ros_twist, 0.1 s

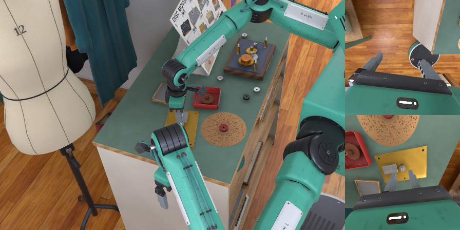R 579 152 76, 0 0 -100, -44 90 0, 34. L 348 488 224, 0 0 -100, 0 -100 0, 110. Base. Camera -75 965 1209, 44 -52 -73, -82 -57 -9

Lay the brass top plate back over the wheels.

right_twist: {linear: {x: -0.002, y: -0.009, z: -0.050}, angular: {x: 0.00, y: 0.00, z: 0.00}}
right_gripper: {position: 0.034}
left_twist: {linear: {x: 0.000, y: 0.000, z: 0.000}, angular: {x: 0.00, y: 0.00, z: 0.00}}
left_gripper: {position: 0.110}
cmd_vel: {linear: {x: 0.000, y: 0.000}, angular: {z: 0.00}}
